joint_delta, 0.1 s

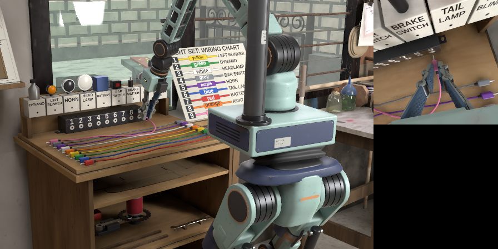R joints -13 40 1 109 -14 6 17, 604 130 57, 42 8 -90, 17 -99 -1, 12. Torso joints 361. Camera -1146 883 530, 85 -45 -26, -46 -89 1

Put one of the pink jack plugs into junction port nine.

R503507503487500505498488
